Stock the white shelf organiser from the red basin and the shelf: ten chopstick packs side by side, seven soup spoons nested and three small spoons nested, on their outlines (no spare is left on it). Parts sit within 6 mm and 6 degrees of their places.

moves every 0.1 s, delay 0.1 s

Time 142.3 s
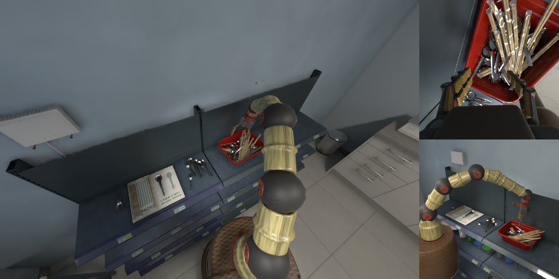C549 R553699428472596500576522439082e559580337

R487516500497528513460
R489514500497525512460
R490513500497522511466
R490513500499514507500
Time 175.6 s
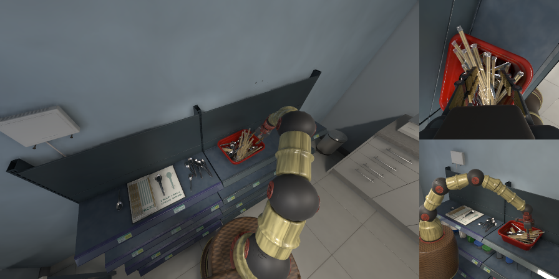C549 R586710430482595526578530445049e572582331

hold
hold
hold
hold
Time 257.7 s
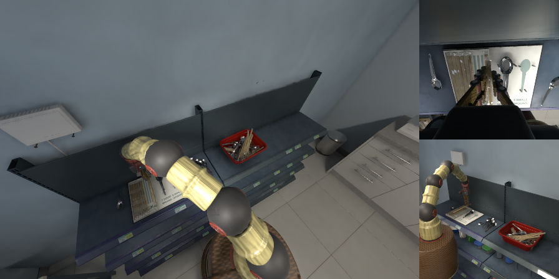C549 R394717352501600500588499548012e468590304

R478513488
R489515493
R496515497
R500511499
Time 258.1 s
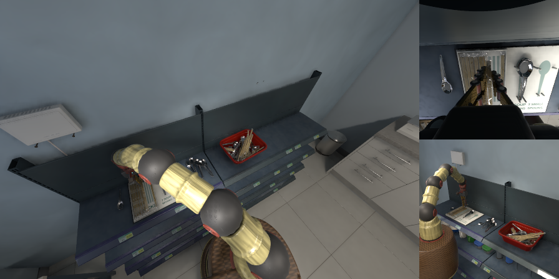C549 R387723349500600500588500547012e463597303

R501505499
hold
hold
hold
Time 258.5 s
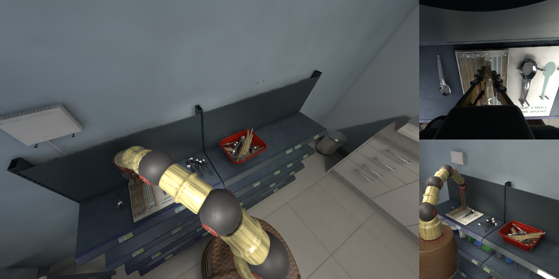C549 R387725349500600500588500547012e463598303

hold
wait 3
R503497499
hold
hold
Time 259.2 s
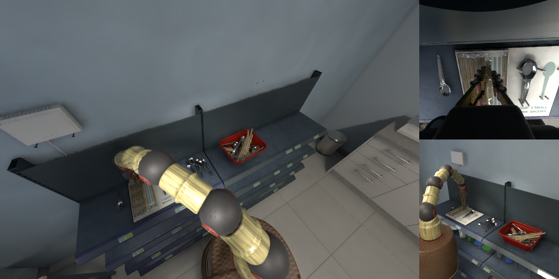C549 R387725349500600500588500548012e463597303

hold
hold
R502499500499500502500
R503500501498500505500
R504501501496500508500
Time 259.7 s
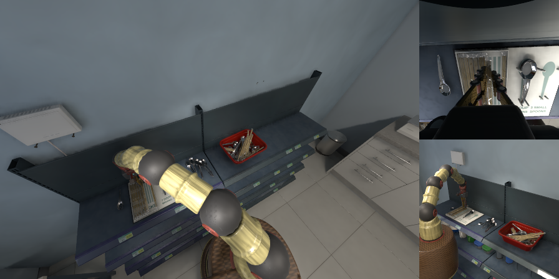C549 R387725349498600499588502547012e464597304

R505501502495500510500
R504500502495500510500
R503502501495500509500
R502507501497500506500
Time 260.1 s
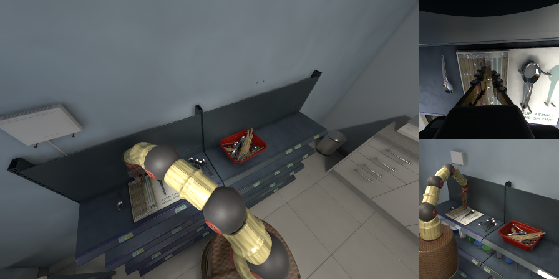C549 R388727350485599492587517547012e468595307

R503512500
R502512499
R501507499500501500510
R502502499500500500509
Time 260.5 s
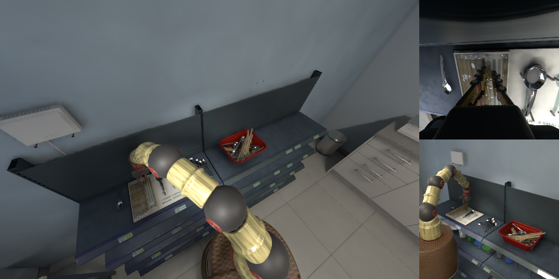C549 R388732350482598490586521546012e468598309

hold
hold
hold
hold
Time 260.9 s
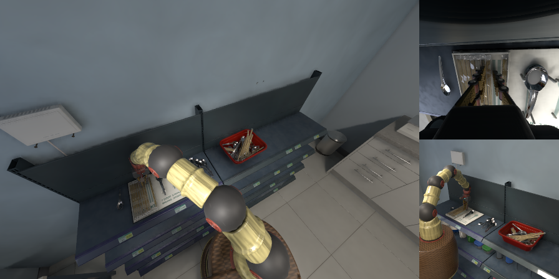C549 R388732350482598490586521546021e468598309

hold
R499498498
R498498497
R498498497
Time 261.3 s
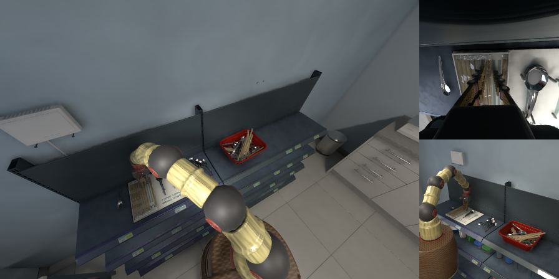C549 R388732350482598490586521547021e468599309

R498497497
R499490498
R501482498
R502479499
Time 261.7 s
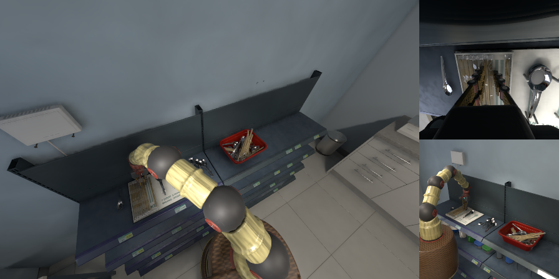C549 R387731350482598490586521546021e468597308

R502482499
R501488499
R501495499
hold
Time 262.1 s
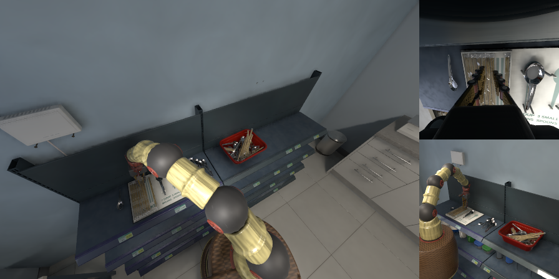C549 R387725350482598490586521546021e469594307

hold
hold
hold
hold
R502499490501500499500
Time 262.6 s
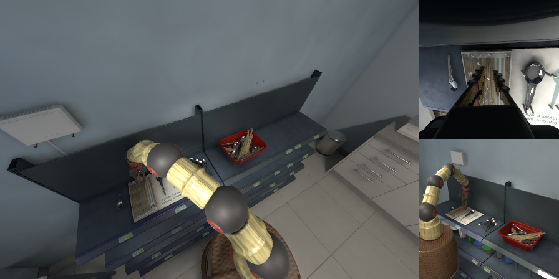C549 R387725350482598490586521546021e469594307

R502499480501500498500
R503499470502500497500
R503499467502501496500
R503500466502500496500
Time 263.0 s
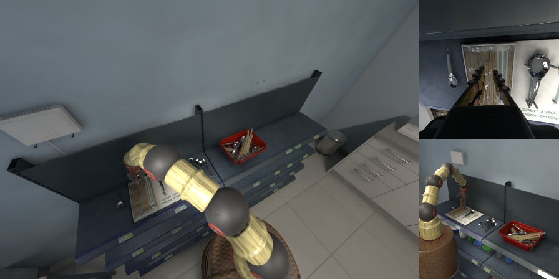C549 R387726341485599492587517547021e468591301

R503500467502500496500
R503500466502500495500
R503500466502500495500
R503500466502500496500
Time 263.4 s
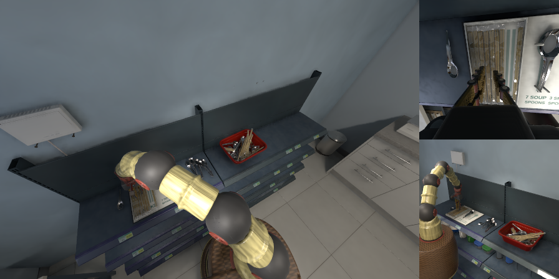C549 R388726327492600495588509547021e465588293

R503500466502500496500
R503499467502500496500
R503500470502500496500
R503503479
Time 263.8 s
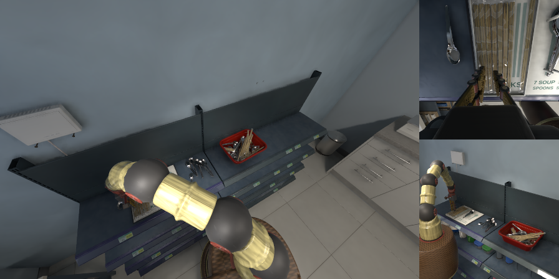C549 R389727314498600499588503547021e463586285

R502506487500500498500
R502508495500500499500
R501508498
R502504499
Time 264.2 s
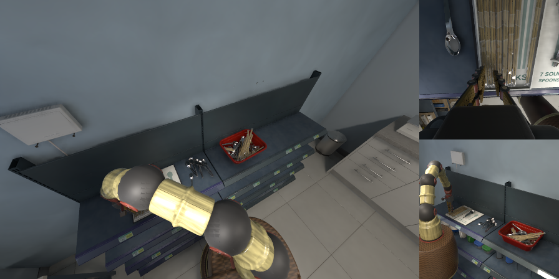C549 R389730310500600500588500547021e461588284

hold
R502501499
R501501499500500500488
hold
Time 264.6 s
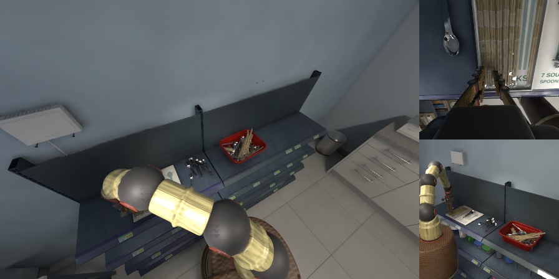C549 R389731310500600499588501547020e461589284

hold
hold
hold
hold
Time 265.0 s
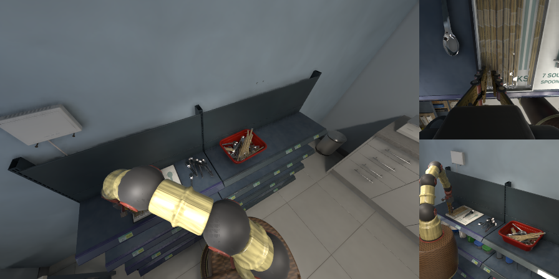C549 R389732310500600499588500547007e461589284

hold
hold
hold
hold
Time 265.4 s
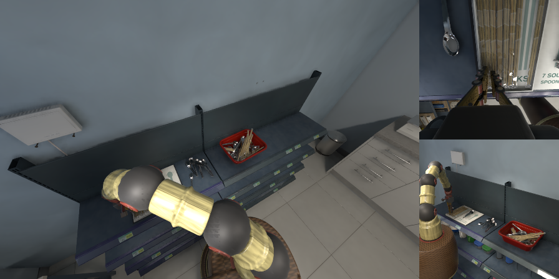C549 R389731310500600500588500547007e461589284

R500498502
R499498504
R499498505
R499498505500500500514
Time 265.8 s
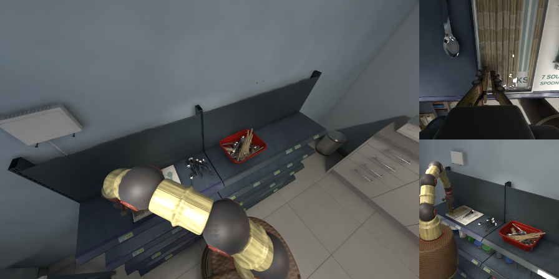C549 R388731311500600499588500547007e461589285

hold
R501496500
R501490498
R501482499
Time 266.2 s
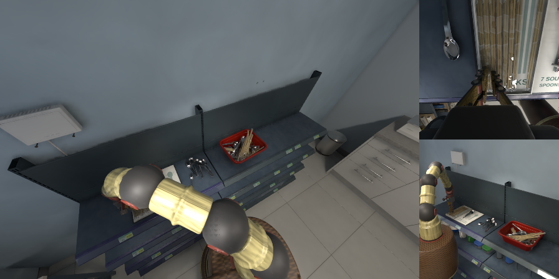C549 R388730312500600499588500547015e461589285

R501479499
R502482499
R501489499
hold
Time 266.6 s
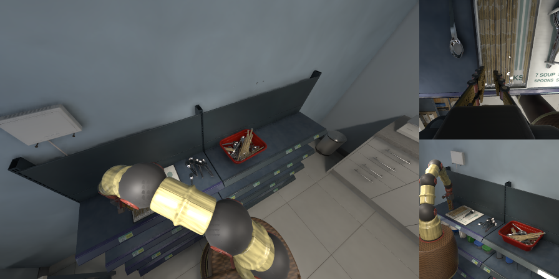C549 R388724312500600500588500547021e463585284

hold
hold
hold
hold
R506500505499500502500
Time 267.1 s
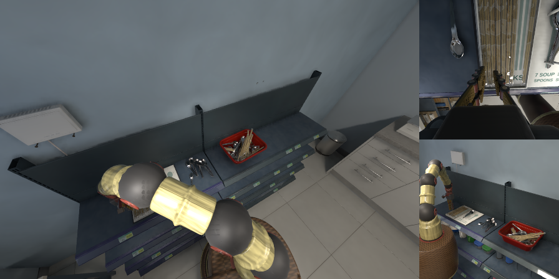C549 R388724312500600499588500547021e463585284

R510502512498500504500
R512504516498500505500
R512504517498500505500
R512505516497500505500
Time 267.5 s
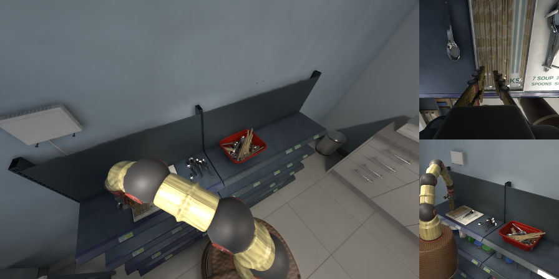C549 R391726317495600497588506547021e466584289

R512505515497500505500
R513505515498500505500
R512504516498500505500
R512504516497500505500
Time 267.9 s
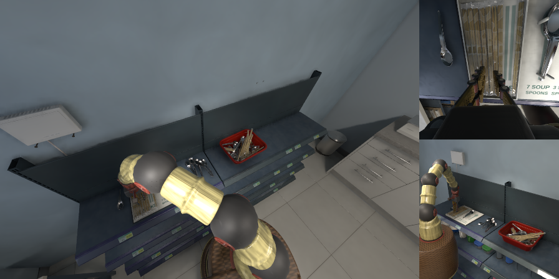C549 R396729324488599493587514547021e470585294

R511504515498500505500
R508506509499500504500
R504506503
R500503498
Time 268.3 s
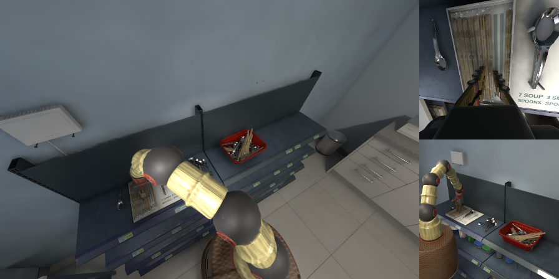C549 R398732329482598490586521546021e472586298

R498500497
R498498498500500500500
hold
hold
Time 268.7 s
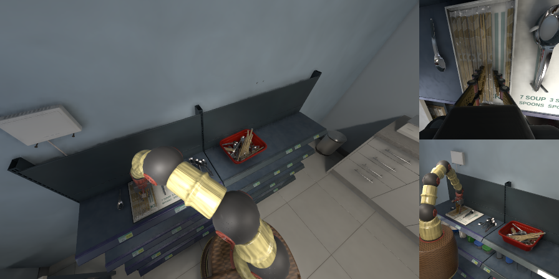C549 R398733329482598490586521546021e472587299

hold
R502487499
R502476499500500500540
R506464502500500500540
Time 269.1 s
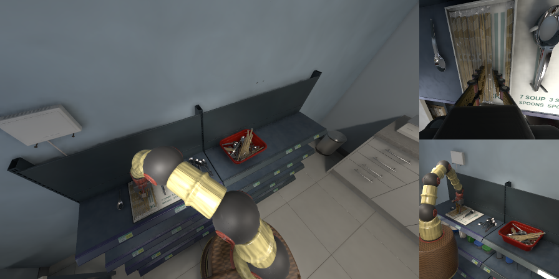C549 R398730329482598490586521546021e473584297

R514462505500500500540
R529468515500501499540
R545479524500502498540
R556487531501503497540
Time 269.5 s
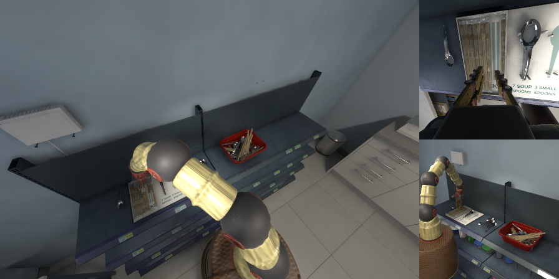C549 R406717334482598490587520545038e482574299

R559490533501503497540
R561491533501503497540
R562491533501503497540
R562491533501503497540
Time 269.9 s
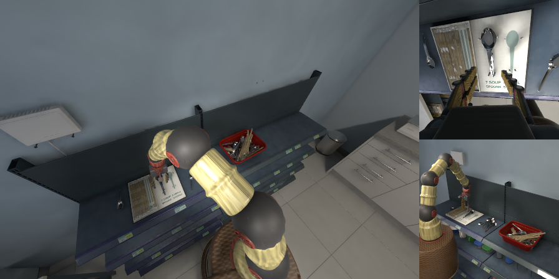C549 R430713347485599492589517542073e495567303

R562492533501503497533
R562491534501503497500
R562491534501503497500
R562491533502504497500
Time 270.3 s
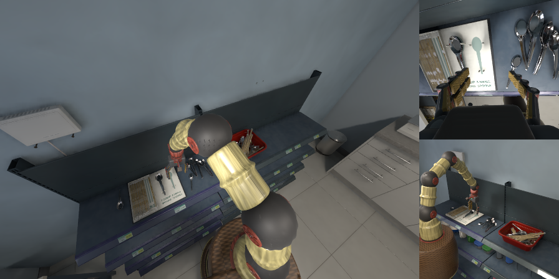C549 R454710361487599494592514538108e508564308

R562492533502504497500
R562491534501503497500
R562491534501503496500
R562491534501503496500
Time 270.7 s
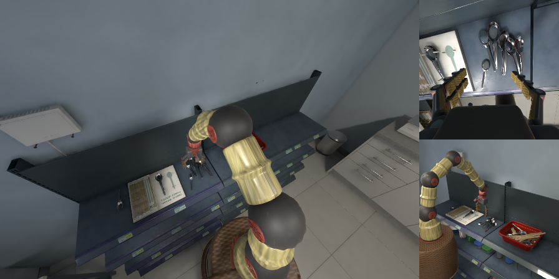C549 R479706375490599495594511533110e519562313

R562492534502503497500
R563492533502503497500
R563491533502503496500
R562491534501504496500
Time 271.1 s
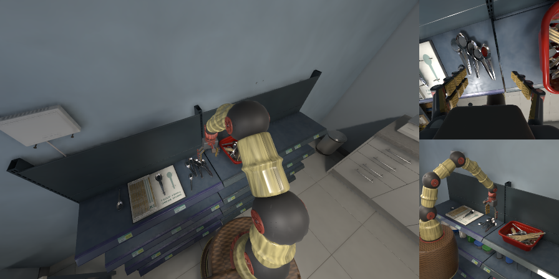C549 R504704389493600497595508529110e530562317

R562494534501504497500
R562497534501503497500
R563498535501503497500
R563499534501502497500
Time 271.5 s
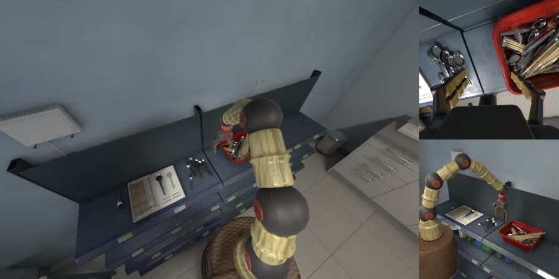C549 R529702404496600498597504525110e541566324

R562501534501502498500
R561501533501502498500
R560502532
R553501529501501498500
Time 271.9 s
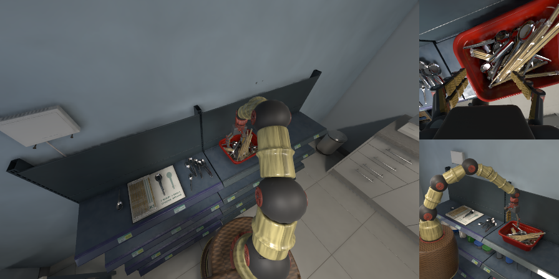C549 R554702418498600498598502522110e552574333

R544501524
R531500517
R521500510
R509499504
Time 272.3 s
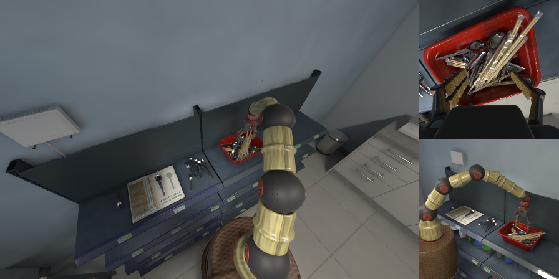C549 R570703427499600498598502521110e558581337

R502498500
R499498498501500499500
hold
hold
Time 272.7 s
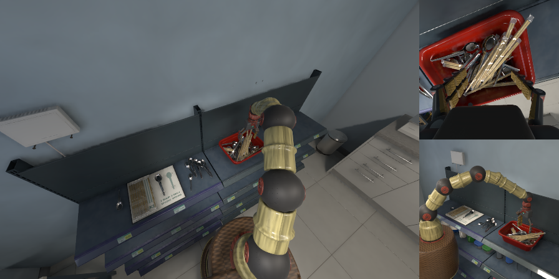C549 R572703428500600499598501521110e559581338

hold
hold
R498499498
R497499498
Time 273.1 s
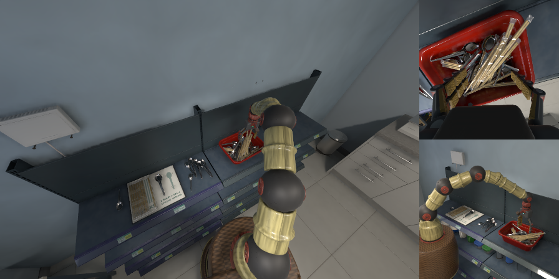C549 R572703428500600500598500521110e559581338

hold
hold
hold
R501499505502506501460
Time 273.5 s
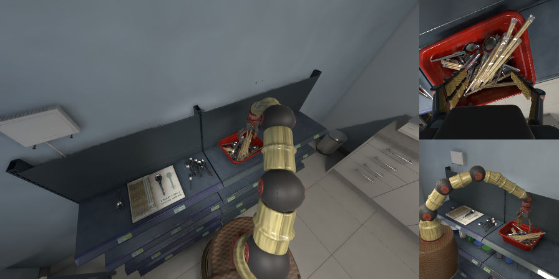C549 R572704428500600500598500521110e559581338

R503499513505512501460
R506500522507518502460
R508501527509521503500
R509501529510523503500
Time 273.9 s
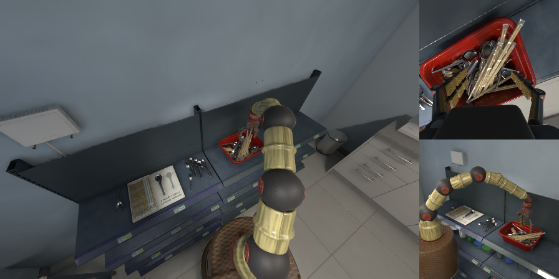C549 R574704435498600507600502502109e561584340

R509500528510522502460
R506499523509518502460
R504499515507513501460
R502498507504507501460
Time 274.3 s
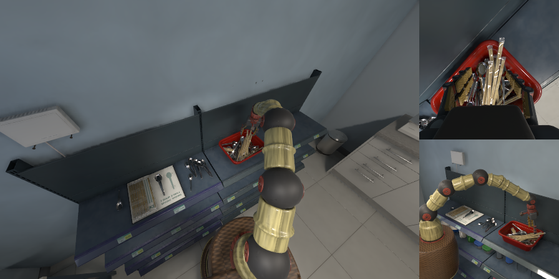C549 R577706446498598519596507474078e562587341

R500497501502502500460
R499497499501500500460
R499498498500499500465
hold
